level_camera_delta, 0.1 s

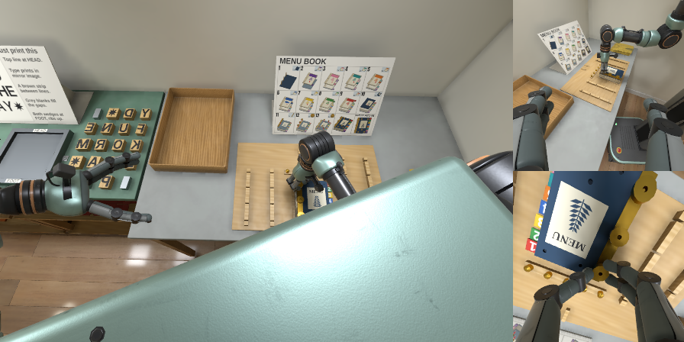R 155 741 317, 0 100 0, -90 0 -44, 13, tips 0 -15 144, 12 14 146, -12 16 146. L -256 461 189, 80 50 32, 37 0 -93, 126, tips 0 75 145, 12 -74 147, -12 -74 147. Base. Camera 816, 0 90 44, 100 0 0

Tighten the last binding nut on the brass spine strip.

R500499500500557500487t500520490i500485494m500482492 L500500500t500500500 B500500500
